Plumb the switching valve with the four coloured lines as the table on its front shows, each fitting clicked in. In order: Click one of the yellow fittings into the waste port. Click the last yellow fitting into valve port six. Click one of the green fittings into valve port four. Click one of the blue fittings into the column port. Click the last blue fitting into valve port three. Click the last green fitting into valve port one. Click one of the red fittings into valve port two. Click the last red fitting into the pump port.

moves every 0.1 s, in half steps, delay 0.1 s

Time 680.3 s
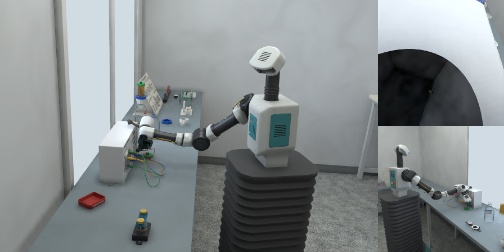C518 R441715766473595488520518596022t516521607i516572608m506544574r490540566l479540559e528677729

R550456502496498509500
R569456501493500512500
R581456497494500518500
R588452495499498522500
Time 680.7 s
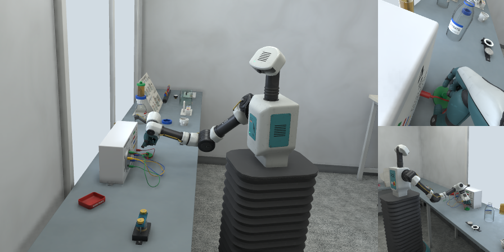C518 R451707767466593485518522596026t516519606i516575608m506544574r490540566l478539560e543683742

R590446492507500528500
R584440487519502531500
R575438485530504537500
R568434485538504540500
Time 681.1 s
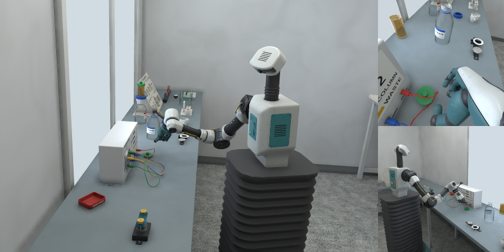C518 R468697766448585493515517597026t516519606i516575608m506544574r490540566l478539560e565684757

R562434486542504541500
R561434488544506542500
R563434489544508542500
R561434490544508542500
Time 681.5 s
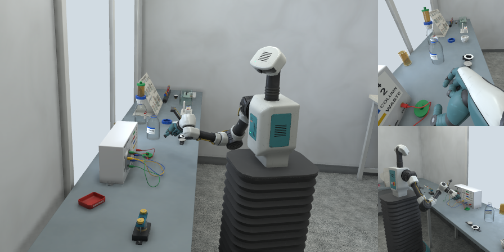C518 R478685765429569514516497599026t516519606i516575608m506544574r490540566l478539560e577686758

R560438489544506542500
R554442490540506539500
R546452491535506533500
R532464494527504524500
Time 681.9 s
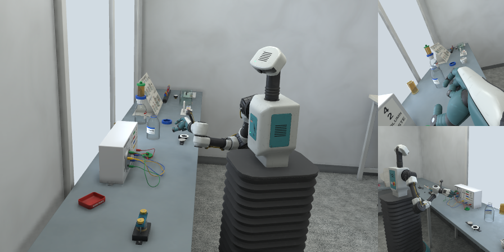C518 R490672764415540533524475594026t516519606i516575608m506544574r490540566l478539560e591688756

R519476494518502516500
R508486496
hold
hold
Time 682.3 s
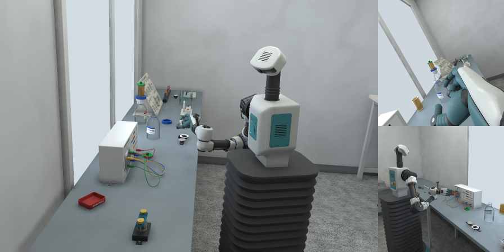C518 R495666764411525539529466589026t516519606i516575608m506544574r490540566l478539560e596687757

hold
hold
R498498496
R496500495
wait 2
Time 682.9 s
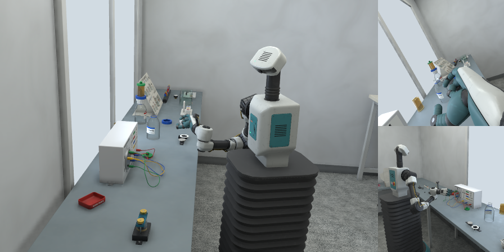C518 R494666764411525539530466589026t516519606i516575608m506544574r490540566l478539560e595688756

hold
hold
hold
hold
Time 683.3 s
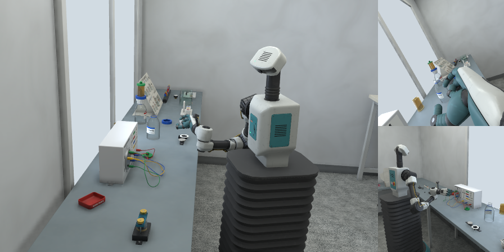C518 R494666764411525539530466589026t516519606i516575608m506544574r490540566l478539560e595688757

hold
hold
hold
hold
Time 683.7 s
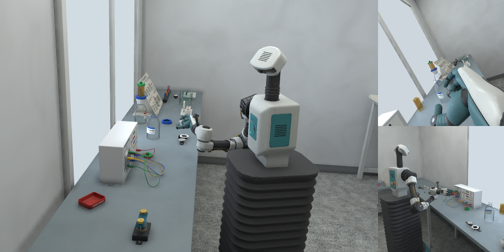C518 R494666764411525539530466589026t516519606i516575608m506544574r490540566l478539560e595688757

done
